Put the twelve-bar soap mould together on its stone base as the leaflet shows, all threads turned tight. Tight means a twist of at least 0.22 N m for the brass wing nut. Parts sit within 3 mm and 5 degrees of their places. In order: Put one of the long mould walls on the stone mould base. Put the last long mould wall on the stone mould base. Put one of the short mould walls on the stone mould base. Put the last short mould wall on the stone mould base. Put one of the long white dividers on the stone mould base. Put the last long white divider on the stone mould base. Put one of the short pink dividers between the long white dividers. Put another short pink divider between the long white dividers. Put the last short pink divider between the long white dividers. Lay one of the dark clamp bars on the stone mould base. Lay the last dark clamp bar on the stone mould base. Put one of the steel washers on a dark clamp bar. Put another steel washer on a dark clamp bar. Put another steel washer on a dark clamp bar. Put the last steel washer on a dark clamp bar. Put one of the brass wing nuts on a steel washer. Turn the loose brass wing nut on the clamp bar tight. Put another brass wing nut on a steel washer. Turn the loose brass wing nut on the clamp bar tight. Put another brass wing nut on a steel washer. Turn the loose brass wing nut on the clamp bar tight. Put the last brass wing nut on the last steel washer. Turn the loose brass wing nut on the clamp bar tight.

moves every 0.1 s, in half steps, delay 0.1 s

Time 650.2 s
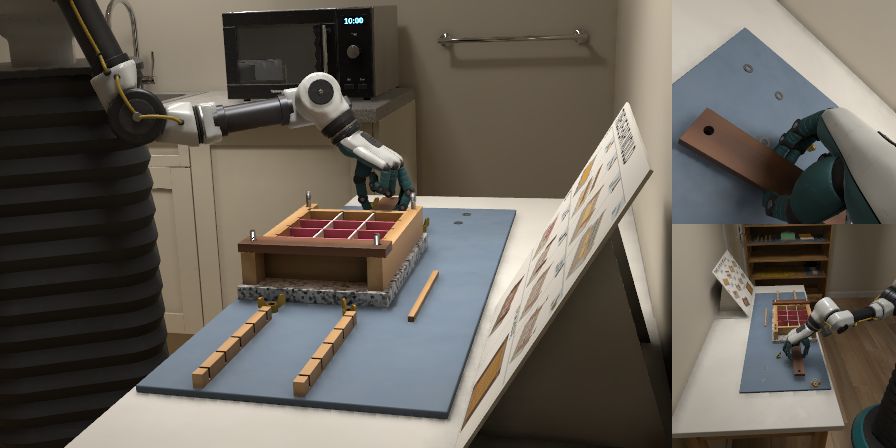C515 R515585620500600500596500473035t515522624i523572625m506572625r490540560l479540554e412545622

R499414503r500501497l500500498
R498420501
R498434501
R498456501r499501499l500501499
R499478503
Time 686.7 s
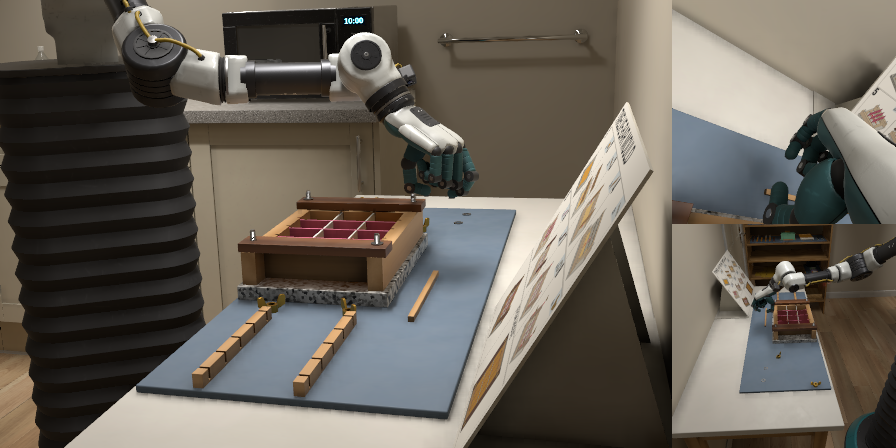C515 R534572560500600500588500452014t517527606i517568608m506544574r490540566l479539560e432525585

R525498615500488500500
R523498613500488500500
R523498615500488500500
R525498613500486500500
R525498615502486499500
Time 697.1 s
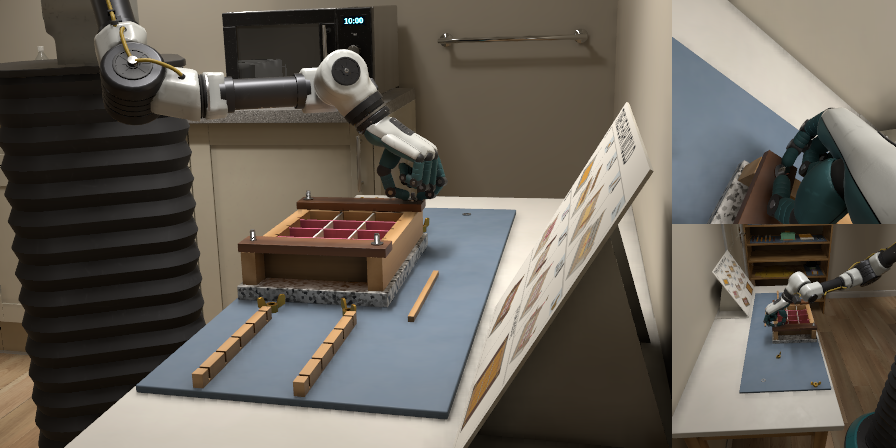C515 R525578578500600500596500473003t517533607i518558608m507544567r490542560l478540555e421528583

Rt500496501i499504500
Rt500494501i499506500
Rt500494500i499510500m500500502r500500502l500500502
Rt500495500i499509500m500499505r500498503l501499503
Rt499496500m500499505r500498503
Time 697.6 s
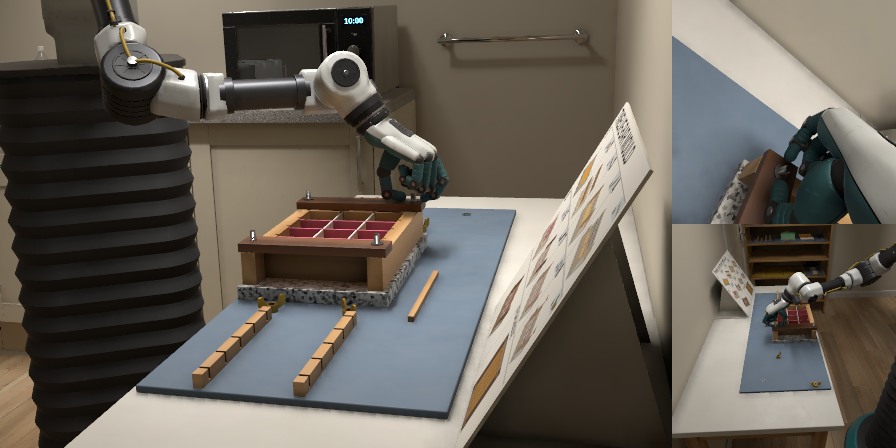C515 R525579578500600500596500473014t517527607i517568608m506544570r490541562l478540557e421528583

Rt500498500i500501500m500500504r500499503l501499502
Rt500499500i500498500l500500502
R501498504i500497500r500500502
Rm500500501
Rt500501500
hold
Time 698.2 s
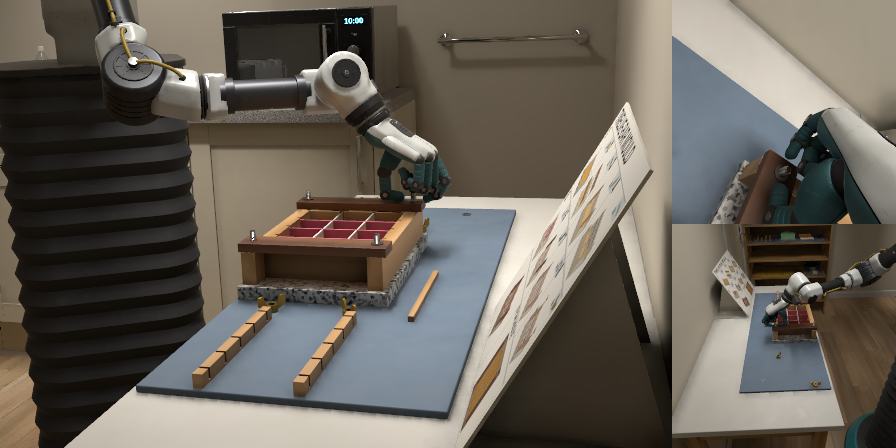C515 R526579578500600500596500473015t517525606i517568608m506544574r490540566l479539559e421528584

hold
R499466503
R503436507t500501500
R513414527500496500500
R525416553500494500500
R537438578500490500500
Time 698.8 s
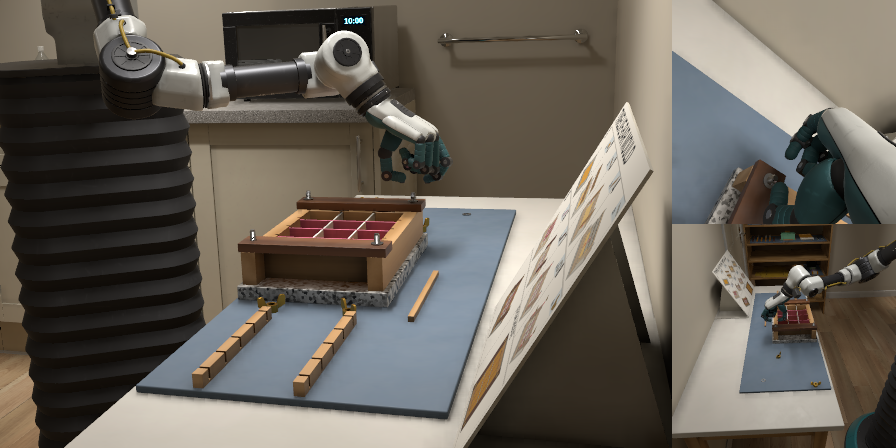C515 R527569580500600500596500474014t517526606i517568608m506544574r490540566l479539559e422525580

R546466596500488500500
R551486603500486500500
R551494604500486500500
R550498605500486500500
R550498605500486500500
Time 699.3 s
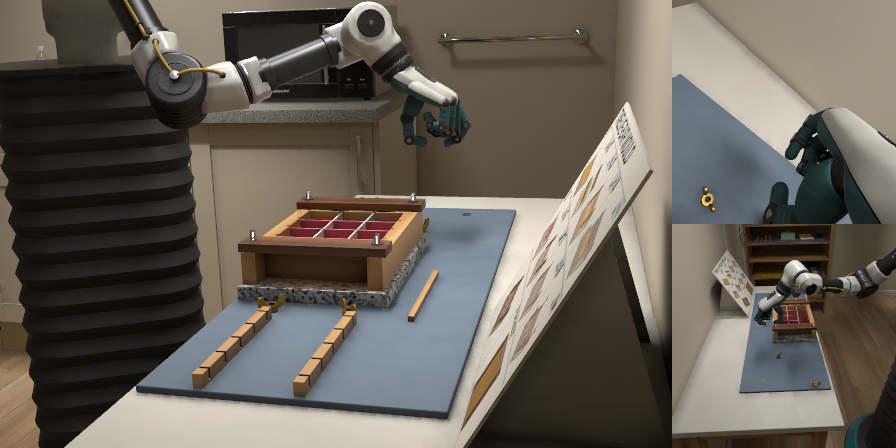C515 R539561605500600500599500485014t517526606i517568608m506544574r490540566l479539559e439535607

R549498603500486500500
R547502600499486498500
R542518591499488498500
R534536577500490500500
R523556553500494500500
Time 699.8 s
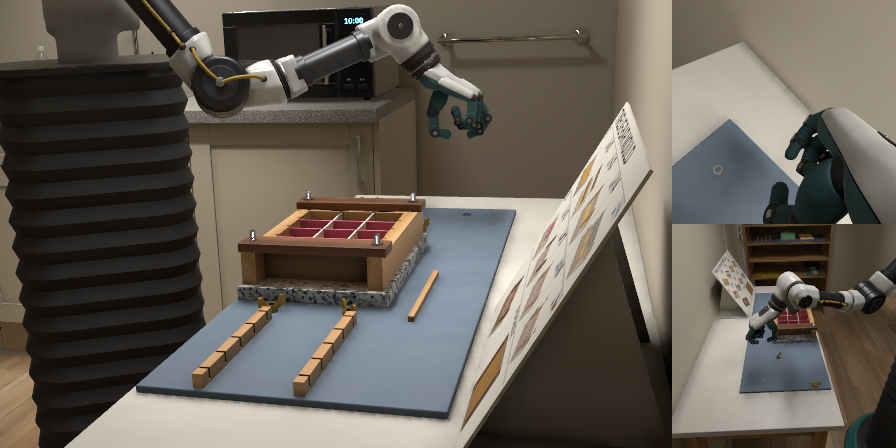C515 R551564629500600500600500496014t517526606i517568608m506544574r490540566l479539559e450534630

R512568530499496498500
R502574512
R499572503
R496566501
R496556501
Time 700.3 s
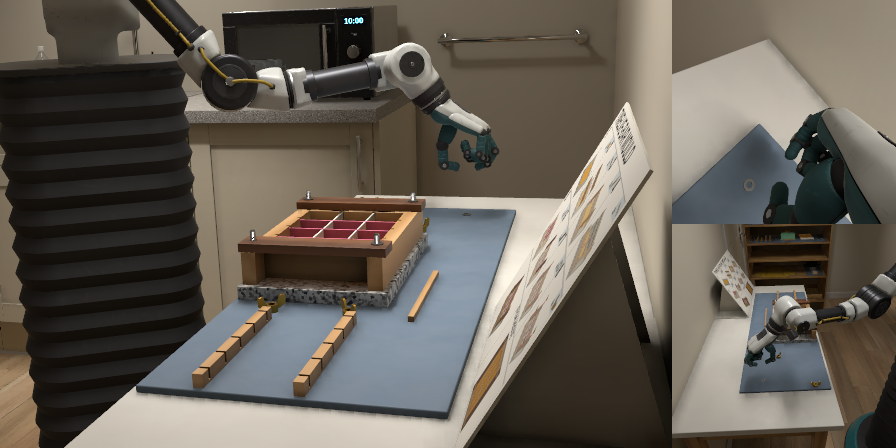C515 R554582634500600500600500499014t517526606i517568608m506544574r490540566l479539559e450534635

R496532501
R498510501
hold
hold
hold
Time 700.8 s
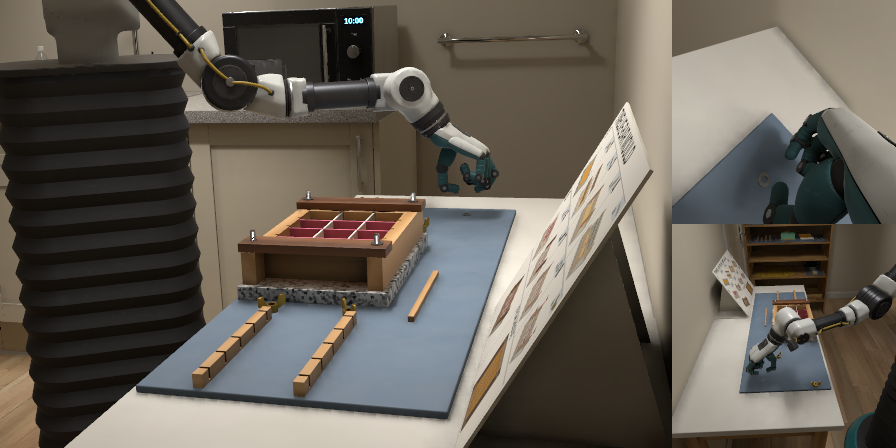C515 R554588634500600500600500499014t517526606i517568608m506544574r490540566l479539559e450534635

hold
hold
R498494501
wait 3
R496514500
R496532500
R496542501
